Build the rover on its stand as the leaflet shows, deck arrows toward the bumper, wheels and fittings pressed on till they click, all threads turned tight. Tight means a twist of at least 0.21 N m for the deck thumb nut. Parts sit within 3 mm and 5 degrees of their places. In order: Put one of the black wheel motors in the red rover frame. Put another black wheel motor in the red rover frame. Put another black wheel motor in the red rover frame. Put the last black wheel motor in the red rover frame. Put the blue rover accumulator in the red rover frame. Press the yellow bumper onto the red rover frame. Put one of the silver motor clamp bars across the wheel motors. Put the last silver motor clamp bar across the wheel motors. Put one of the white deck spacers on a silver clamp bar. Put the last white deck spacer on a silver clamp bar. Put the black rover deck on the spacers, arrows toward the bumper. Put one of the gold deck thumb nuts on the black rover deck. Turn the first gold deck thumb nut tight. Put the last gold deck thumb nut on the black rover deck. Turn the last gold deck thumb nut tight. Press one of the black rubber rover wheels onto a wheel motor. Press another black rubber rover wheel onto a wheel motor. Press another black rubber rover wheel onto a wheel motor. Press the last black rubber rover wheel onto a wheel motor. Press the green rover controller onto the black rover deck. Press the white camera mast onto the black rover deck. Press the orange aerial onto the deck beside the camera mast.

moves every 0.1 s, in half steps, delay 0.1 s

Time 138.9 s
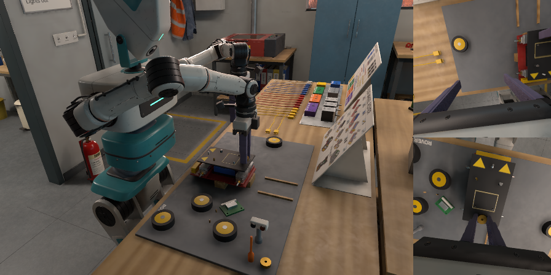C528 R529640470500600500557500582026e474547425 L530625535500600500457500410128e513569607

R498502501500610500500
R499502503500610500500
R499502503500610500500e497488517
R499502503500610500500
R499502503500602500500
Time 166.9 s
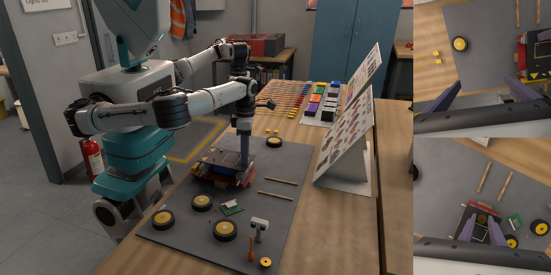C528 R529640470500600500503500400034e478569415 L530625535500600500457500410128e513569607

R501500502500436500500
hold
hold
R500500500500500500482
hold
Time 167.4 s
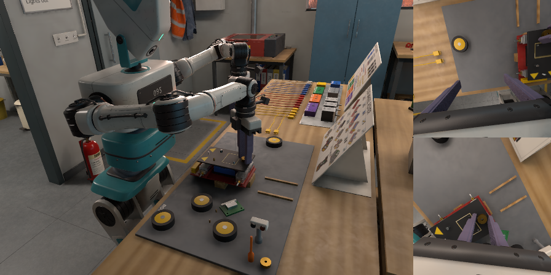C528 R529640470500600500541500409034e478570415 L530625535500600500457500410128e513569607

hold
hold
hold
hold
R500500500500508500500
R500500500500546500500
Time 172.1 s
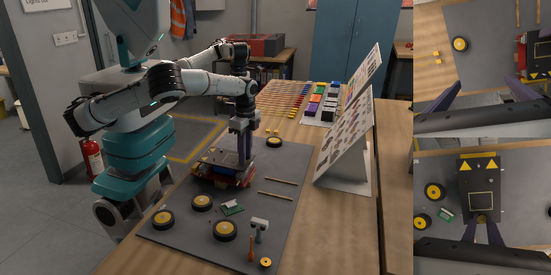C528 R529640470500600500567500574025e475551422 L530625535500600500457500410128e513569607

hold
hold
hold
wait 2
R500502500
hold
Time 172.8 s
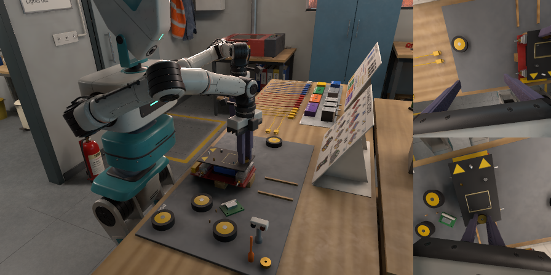C528 R529640470500600500572500569025e475551422 L530625535500600500457500410128e513569607

hold
R500502500500520500500
R500502500500534500500
R500502500500526500500
hold
hold
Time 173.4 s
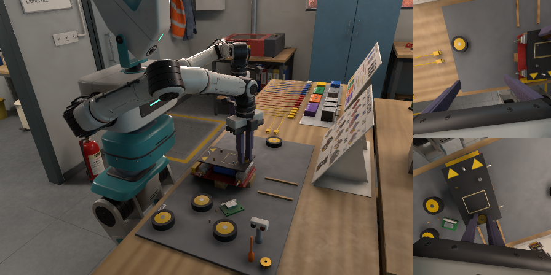C528 R529640470500600500581500558025e475550423 L530625535500600500457500410128e513569607

R500502500500504500514
hold
hold
hold
hold
hold
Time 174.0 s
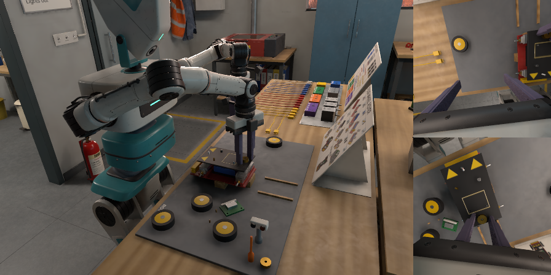C528 R529641470500600500582500557039e475550423 L530625535500600500457500410128e513569607

hold
hold
R502472495
R502450481500496500510
R503462441500486500500
R502488402500476500500
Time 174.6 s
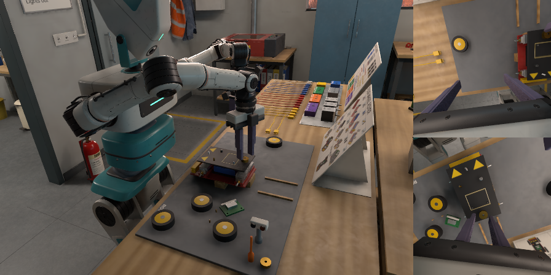C528 R529633464501600500579500561039e472548419 L530625535500600500457500410128e513569607

R504504378500470500500
R504510374500468500500
R506512373500468500500
R506510373500468500500
R506510373498466501500e470520452
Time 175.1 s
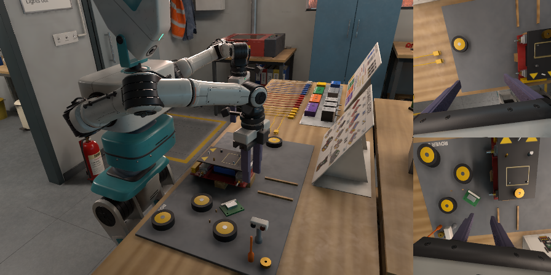C528 R531635430501600501558499581049e463554399 L530625535500600500457500410128e513569607

R506510373498466501500e475520461
R504510374498468501500
R506510373500468500500
R506512373500468500500
R506516382497470499500
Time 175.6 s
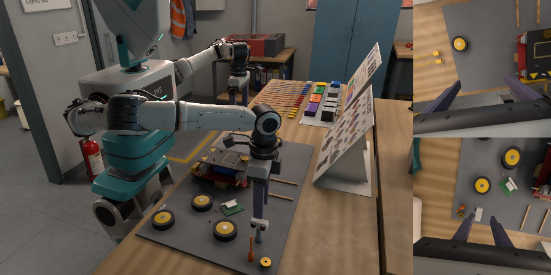C528 R532638395500600501531499595049e458561390 L530625535500600500457500410128e513569607

R504532407497476499500
R502550435497482499500
R502562463498488501500
R503564483
R502554495
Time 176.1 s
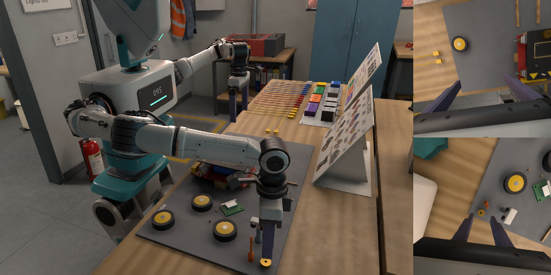C528 R533652379499600500517500599049e460572388 L530625535500600500457500410128e513569607

R502536499499500498500
R501518502
hold
R500500500
hold
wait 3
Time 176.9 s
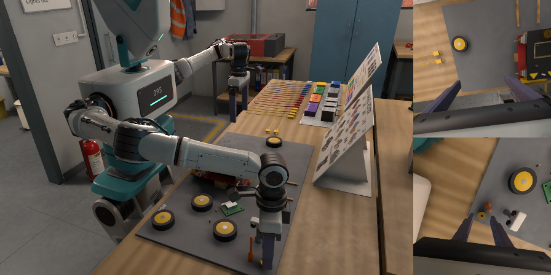C528 R533657379500600500517500599049e460574388 L530625535500600500457500410128e513569607

R498518501
R496534500
R495532498
R497518499
hold
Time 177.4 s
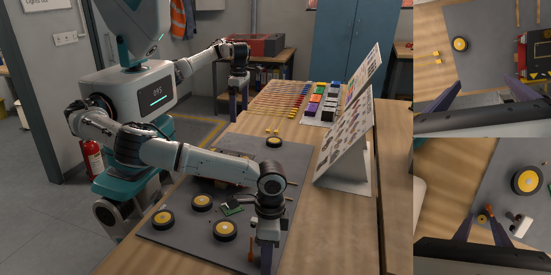C528 R532663378500600500517500599049e460577388 L530625535500600500457500410128e513569607

hold
R500500500500500500460
R500500500500500500460
R500500500500500500460
R500500500500500500460
R500500500500500500473
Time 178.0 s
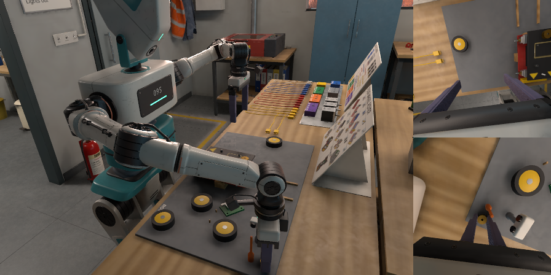C528 R532663378500600500517500599026e460577388 L530625535500600500457500410128e513569607

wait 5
R500490500
R500478500
R500460500
R500444500
R500420500e493456503
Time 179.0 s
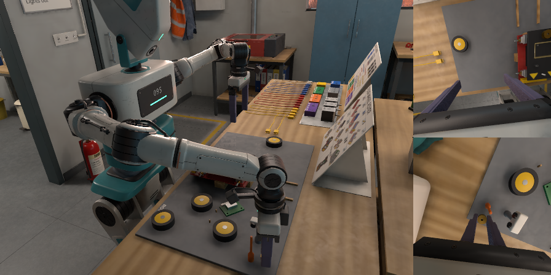C528 R532655378500600500517500599026e459573387 L530625535500600500457500410128e513569607

R497404504500498500500
R492404524500480500500
R486422544501460502500
R481452558501448502500
R479480563501444502500
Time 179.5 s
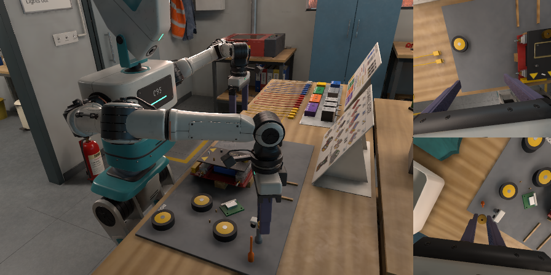C528 R530633387500600500491500600026e454561387 L530625535500600500457500410128e513569607

R477496564500442500500
R478500566500440500500
R481500567503440501500
R480500565501440502500e496490502
R478502566501442502500e496490502
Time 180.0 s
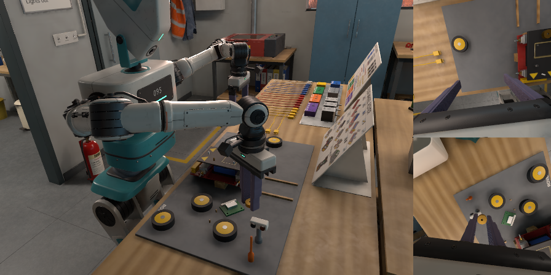C528 R524633405500600500438500579026e451558385 L530625535500600500457500410128e513569607

R478500566500442500500e499492503
R478500566502440499500
R478500566503440501500
R478500566501442502500
R480500565500442500500
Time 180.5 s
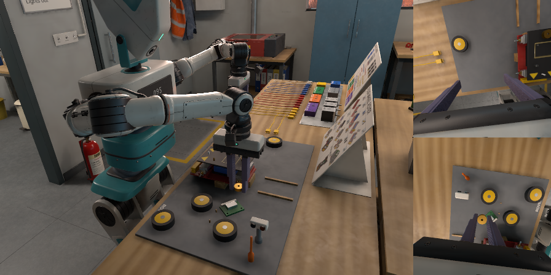C528 R518633423500600500406500533026e452557386 L530625535500600500457500410128e513569607

R480500565500442500500
R478500566501442502500
R478500566501440502500e517494516
R478500566500440500500
R480500565500442500500
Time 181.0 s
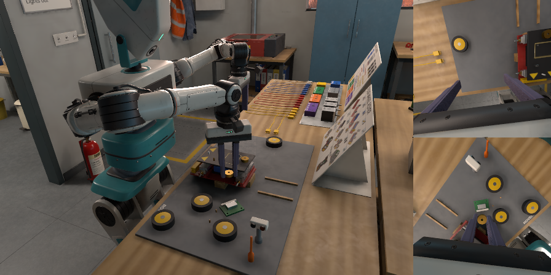C528 R512633441500600500403500477026e456556390 L530625535500600500457500410128e513569607

R480500565501442502500
R478500566501442502500
R478500566500442500500
R478500566502440499500
R478500566503440501500e525498530
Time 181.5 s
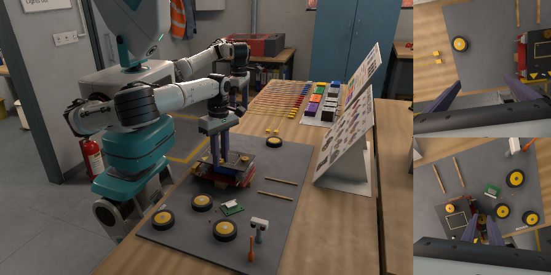C528 R506633459500600500431500428026e463557397 L530625535500600500457500410128e513569607

R480502565501442502500
R480500565500442500500
R478500566500440500500
R477500564502442499500
R480500560502446499500
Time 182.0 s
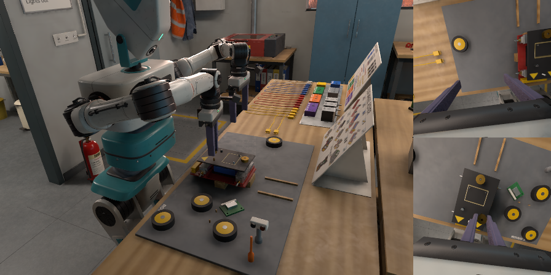C528 R500633477500600500480500402026e471558408 L530625535500600500457500410128e513569607

R484502554500452500500
R489510536500468500500
R494516520502482499500
R497512508
R498504501500498500500
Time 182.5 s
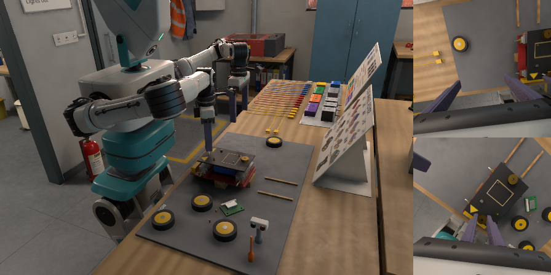C528 R497635486500600501507501400026e475560414 L530625535500600500457500410128e513569607

R500500500
hold
hold
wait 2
R500504500
R499508498
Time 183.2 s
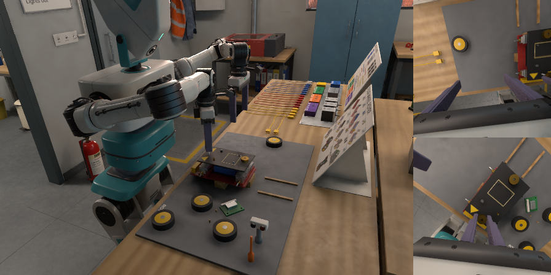C528 R497636486500600500507500400026e475560414 L530625535500600500457500410128e513569607

R497510499
R500508500
R500508500
R500508500
R500506500
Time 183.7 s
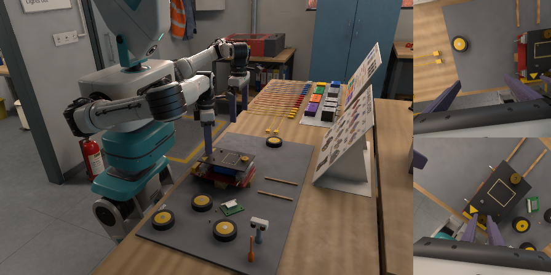C528 R497638486500600500508500400026e476561414 L530625535500600500457500410128e513569607

R500502500498500501500
hold
hold
R500506500
R500510500
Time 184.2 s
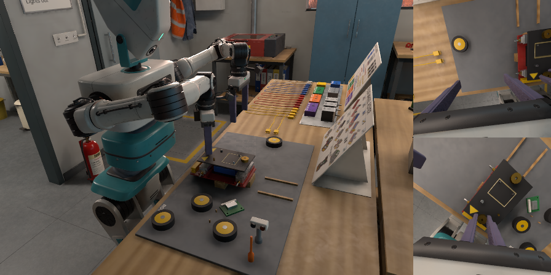C528 R497639486500600500507500400026e476562414 L530625535500600500457500410128e513569607

R500508500
hold
hold
R500502500500544500500e496488502
R500502500500590500500
R500502500500604500500
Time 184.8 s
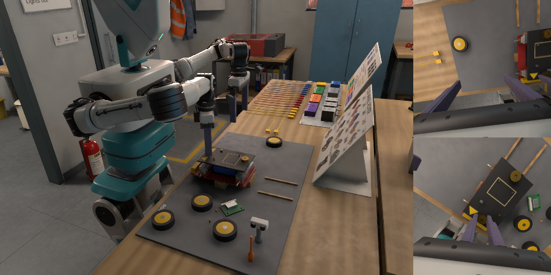C528 R496640486500600500485500401026e476560415 L530625535500600500457500410128e513569607

R500502500500604500500e494476505
R500502500500606500500
R500502500500606500500
R500502500500604500500
R500502500500604500500e492472511
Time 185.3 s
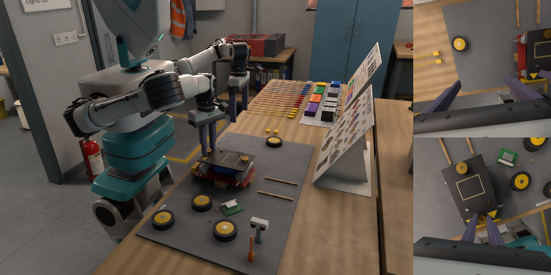C528 R496640486499600500409499459026e474554416 L530625535500600500457500410128e513569607

R500502500500606500500
R502502499499606498500
R502502499499604498500
R502502499500604500500
R502502499500606500500e490466520
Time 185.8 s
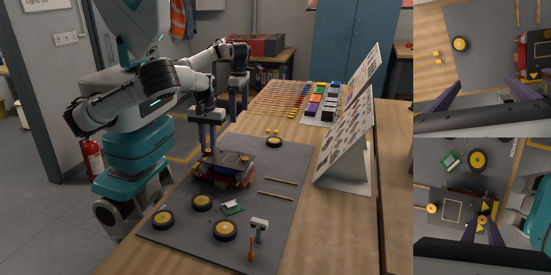C528 R496640486500600500416500554026e471547419 L530625535500600500457500410128e513569607

R502502499498606501500
R502502499498604501500
R503502501499604498500
R502502499499606498500
R502502499500606500500e482464533
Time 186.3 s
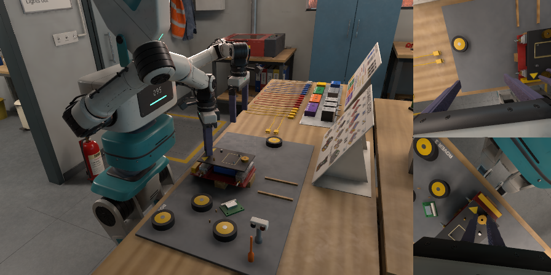C528 R496640486500600500500500600025e468538425 L530625535500600500457500410128e513569607

R502502499498604501500
R502502499497604499500
R502502499498606501500
R502502499498606501500
R502502499497604499500
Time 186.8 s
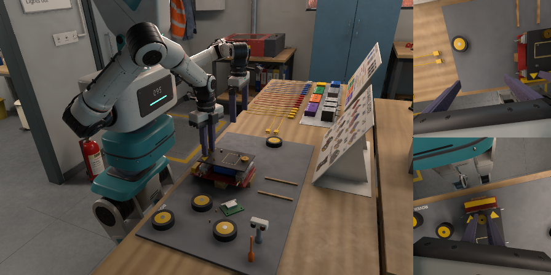C528 R496640486500600501584500554025e462528435 L530625535500600500457500410128e513569607

R502502499498596501500
R502500499498560501500
R502500499498522501500
hold
hold
